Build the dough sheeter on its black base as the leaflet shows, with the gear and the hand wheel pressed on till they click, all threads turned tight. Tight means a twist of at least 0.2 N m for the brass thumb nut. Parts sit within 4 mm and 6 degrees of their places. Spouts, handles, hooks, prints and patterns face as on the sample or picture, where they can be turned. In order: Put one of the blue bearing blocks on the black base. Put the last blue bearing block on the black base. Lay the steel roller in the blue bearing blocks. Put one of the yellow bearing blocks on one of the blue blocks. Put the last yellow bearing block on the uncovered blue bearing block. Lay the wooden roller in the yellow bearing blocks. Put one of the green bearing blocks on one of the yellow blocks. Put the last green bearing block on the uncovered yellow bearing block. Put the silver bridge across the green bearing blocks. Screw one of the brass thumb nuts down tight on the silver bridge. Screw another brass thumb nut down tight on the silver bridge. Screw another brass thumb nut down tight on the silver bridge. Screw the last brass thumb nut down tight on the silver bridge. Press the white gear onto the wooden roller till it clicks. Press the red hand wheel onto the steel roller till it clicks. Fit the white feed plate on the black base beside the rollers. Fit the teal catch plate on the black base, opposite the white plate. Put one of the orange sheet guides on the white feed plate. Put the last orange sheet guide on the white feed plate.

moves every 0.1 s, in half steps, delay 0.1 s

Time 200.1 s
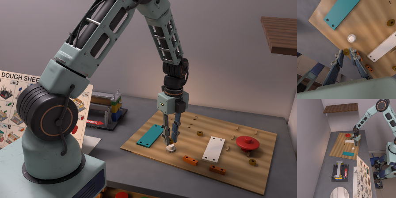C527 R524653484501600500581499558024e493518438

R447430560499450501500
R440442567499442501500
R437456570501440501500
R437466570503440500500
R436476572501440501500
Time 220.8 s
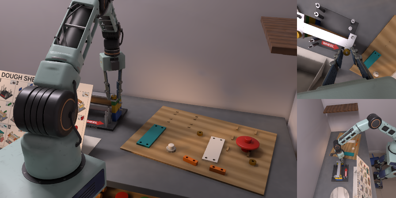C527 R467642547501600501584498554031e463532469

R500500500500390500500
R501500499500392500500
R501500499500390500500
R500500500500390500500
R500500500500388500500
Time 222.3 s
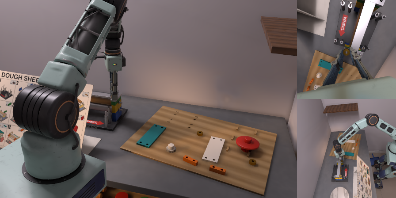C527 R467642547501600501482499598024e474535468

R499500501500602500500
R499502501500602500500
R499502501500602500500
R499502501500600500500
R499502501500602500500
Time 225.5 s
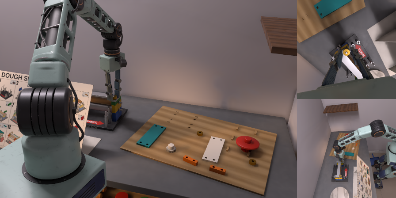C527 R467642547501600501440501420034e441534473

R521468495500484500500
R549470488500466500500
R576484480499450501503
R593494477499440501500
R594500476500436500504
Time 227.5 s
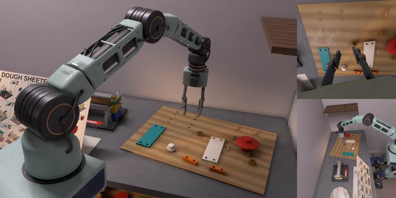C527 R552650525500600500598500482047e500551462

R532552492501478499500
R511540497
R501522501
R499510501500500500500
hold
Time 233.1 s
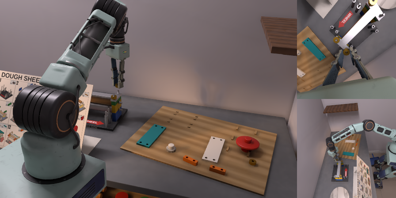C527 R470634561501600501429500571024e472545475

hold
R500500500499500499500
hold
hold
hold
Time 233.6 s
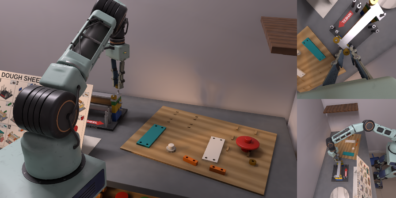C527 R470634561501600500429501571024e472545475

R503508500
R501518501
R501524501
R500524500
R500522500
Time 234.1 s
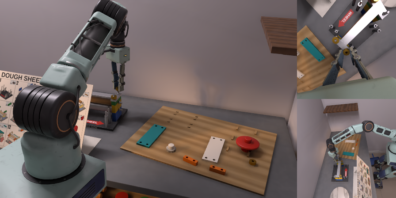C527 R471638561501600500429501571024e472547476

R500518500
hold
hold
R501502501501522499500
R501502501501550499500
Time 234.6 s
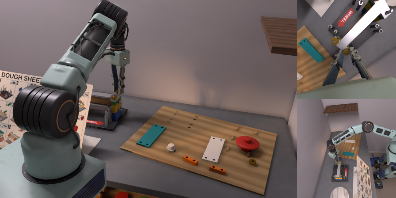C527 R470641561501600500434500575024e472548477

R500502500500578500500
R500502500500598500500
R500502500500606500500
R500502500500608500500
R500502500500608500500
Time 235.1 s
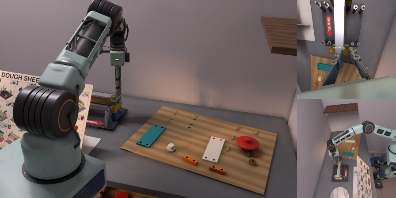C527 R470641561501600501515499599024e468546477

R500502500500610500500
R500502500500608500500
R500502500500608500500
R500502500500608500500
R500502500500608500500
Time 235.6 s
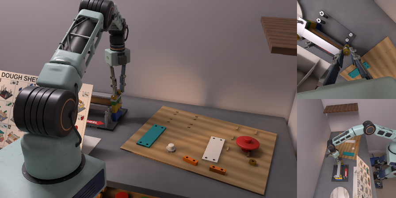C527 R471641561501600501588499548024e463545477

R500502500500608500500
R499502501500608500500
R499502501500608500500
R499502501500606500500
R499502501500606500500
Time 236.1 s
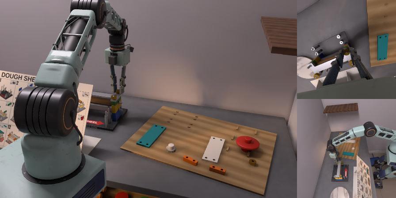C527 R471641561501600501587499450024e457544478

R499502501500608500500
R499502501500608500500
R499502501500606500500
R499502501500608500500
R499502501500606500500
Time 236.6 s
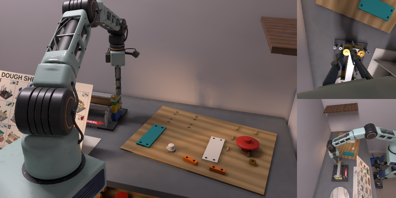C527 R471641561501600500493501400024e451545480

R499504501500608500500
R499504501500604500500
R499504501500586500500
R499502501501562499500
R499502501500534500500
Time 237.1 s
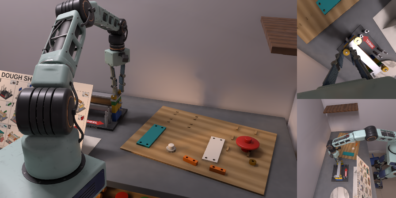C527 R471641561501600500424501435024e447546480

hold
hold
R499504501500490500510
R499504501500478500507
R500502500500458500500
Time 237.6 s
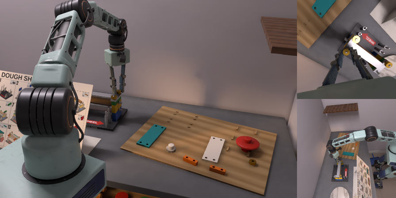C527 R470641561501600500422501437031e446547480

R503498500500438500500
R501498499500418500500
R500500500500402500500
R500500500500398500500
R503498500500398500500
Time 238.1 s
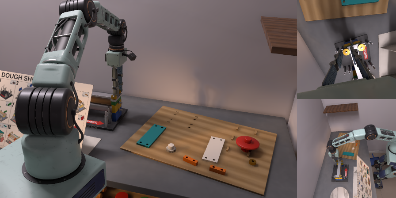C527 R470641561501600501489501401031e450545480

R501498499500396500500
R500500500500398500500
R500502500500398500500
R500500500500398500500
R501500499500398500500
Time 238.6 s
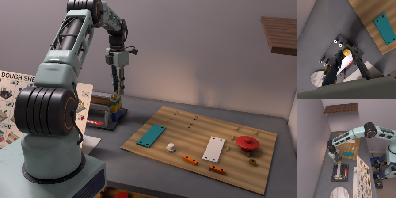C527 R470641561501600501570500428031e455544479

R500500500499398499500
R500500500499398499500
R500500500499398501500
R501500499499398501500
R500500500500398500500
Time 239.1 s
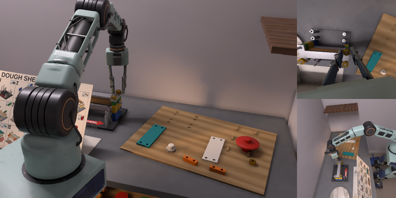C527 R471641561501600500596499527031e462545478

R500500500500398500500
R501500499500398500500
R500500500500398500500
R500500500500398500500
R500500500500396500500
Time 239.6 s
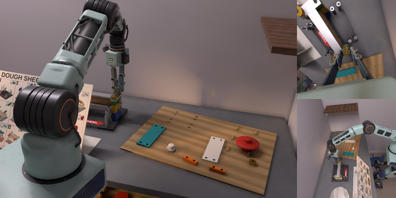C527 R470641561501600501541499591031e466545477

R503500500500396500500
R500500500500396500500
R500500500500396500500
R500500500500396500500
R501500501500400500500
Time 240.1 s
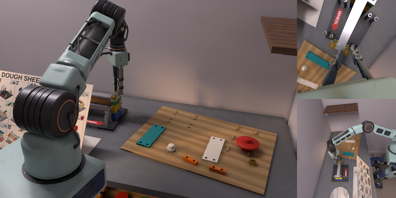C527 R471641561501600501447500585031e471547477

R499500501500418500500
R500500500500440500469
R500500500500476500500
R500500500500510500500
R501500499500540500500
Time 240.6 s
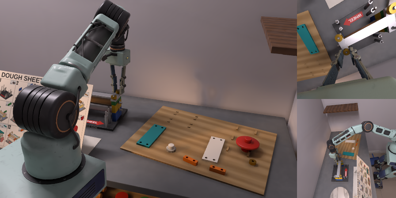C527 R470641561501600501413501549025e474549476

R501500499500562500500
R500500500500582500500
R500500500500596500500
R500500500500602500500
R500502500500604500500
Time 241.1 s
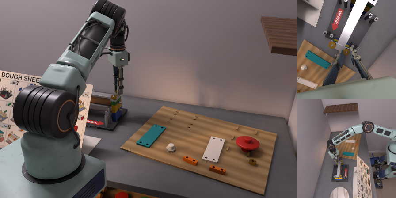C527 R471641561501600501464500593024e471547477

R500502500500602500500
R500502500500604500500
R500502500500604500500
R500502500500604500500
R499502501500602500500
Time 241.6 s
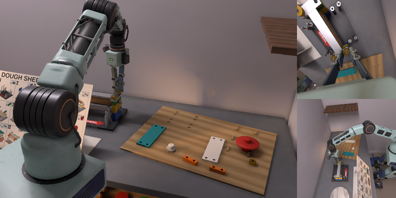C527 R471641561501600501565499576024e465545477

R499502501500604500500
R499502501500604500500
R499502501500604500500
R499502501500604500500
R499502501500604500500
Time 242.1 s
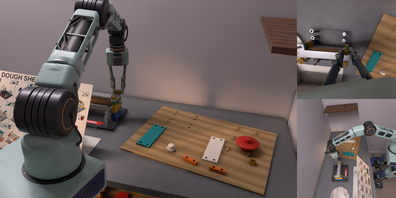C527 R470641561501600501599499489024e459544478

R499502501500602500500
R500502503500602500500
R500502503500604500500
R500502503500604500500
R500502503500604500500
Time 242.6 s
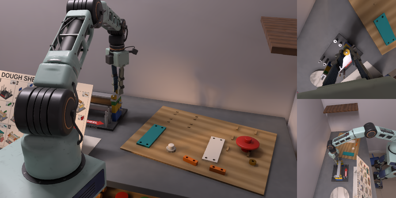C527 R470641561501600500556500417024e455545479

R499502501500604500500
R499502501501604499500
R500502500501604499500
R501502501500604500500
R500502500500598500500
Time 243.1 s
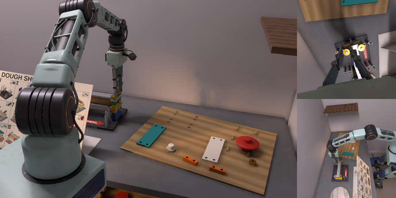C527 R470641561501600500453501412024e448546480

R500502500501582499500
R500502500501562499500
R500502500500534500500
hold
hold
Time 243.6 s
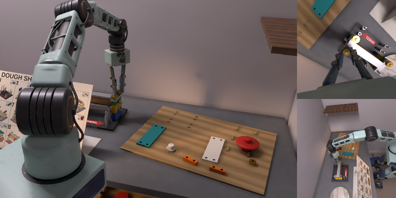C527 R471641561501600500418501443024e446547480

R500502500500490500510
R500502500500478500507
R500500500500458500500
R500500500501438499500
R501500501500418500500
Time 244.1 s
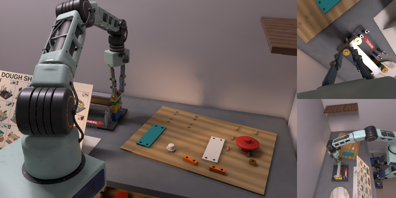C527 R470641561501600500433501426031e447547480

R500500500500404500500
R500500500500398500500
R501498499500396500500
R500498500500396500500
R500500500500398500500
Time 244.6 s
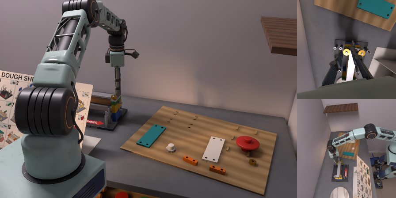C527 R470641561501600501518501402031e452545479

R500500500500396500500
R501500499500396500500
R501500499499396499500
R500500500499396499500
R501500501500398500500
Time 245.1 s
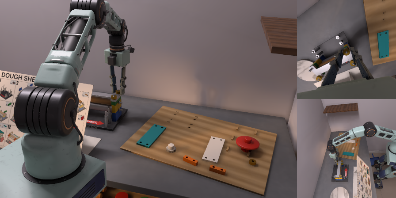C527 R470641561502600501592499460031e457544478

R500500500499396501500
R501500499499398501500
R500500500500398500500
R500500500500400500500
R500500500500398500500
